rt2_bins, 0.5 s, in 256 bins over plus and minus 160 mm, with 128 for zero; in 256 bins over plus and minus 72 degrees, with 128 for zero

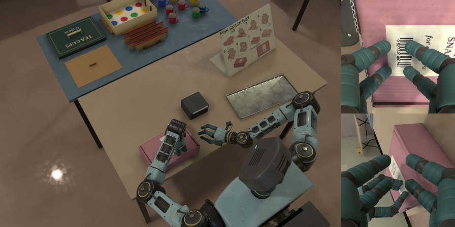R 466 -97 898, 78 47 -42, -36 -21 -91, 16, tips 18 -16 131, 19 17 131, -19 16 131, -19 -16 131. L 482 51 855, 2 1 -100, 100 1 2, 16, tips 19 15 131, 19 -16 131, -19 -16 131, -19 15 130. Base. Camera -54 391 2224, 45 -26 -85, -53 -85 -2

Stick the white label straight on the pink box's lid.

0 128 128 128 128 128 128 217 128 128 128 128 128 128 128 128 128 128 128 128 128 131 148 128 128 128 128 128 149 128 128 111 128 128 111 128 128 151 127 128 128 128
